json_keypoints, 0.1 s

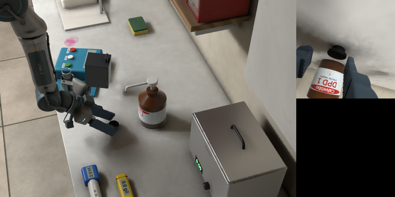R 651 -3 34, 76 -1 -65, 1 100 -1, 60. Camera 487 -1032 1175, 20 67 -71, 96 -29 -1
{"arm": {"points": [560.0, -2.2, 111.8, 650.7, -43.0, 33.7, 651.2, 36.7, 33.3]}}

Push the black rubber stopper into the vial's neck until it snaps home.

{"arm": {"points": [569.7, -3.5, 102.3, 660.4, -44.4, 24.2, 660.9, 35.3, 23.8]}}
